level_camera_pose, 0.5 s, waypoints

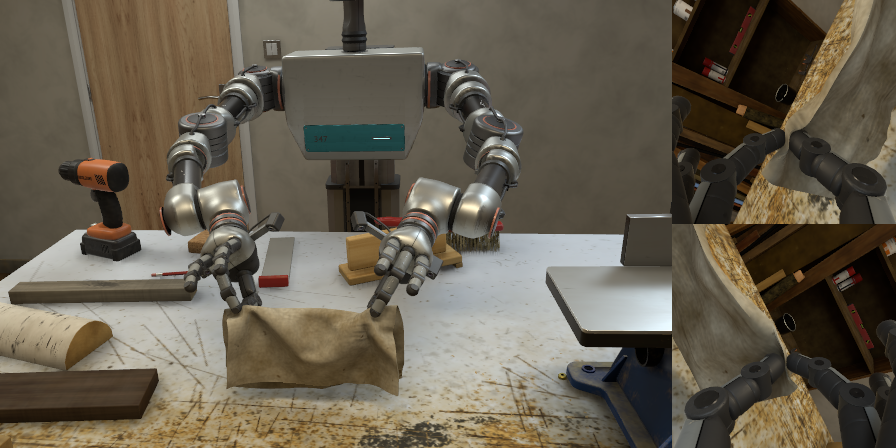R -148 388 734, 21 32 -92, -43 -81 -38, 0, tips 0 -9 145, 23 77 145, 0 9 147, -23 78 145. L 40 385 711, -43 32 -84, -32 82 48, 0, tips 0 12 146, 23 -78 145, 0 -5 148, -23 -77 146. Base. Camera 535, -1 35 94, 100 4 0
R463597433521532408457419462000t500500500i500500500m500500500r500500500 L510596428457532416468582548000t500500500i500500500m500500500r500500500 B500500500

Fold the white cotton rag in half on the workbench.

R462598431519528406455417466000t500508496i500501500m500485494 L510598425458527413465584543000t500490496i500499500m500513494r500499499
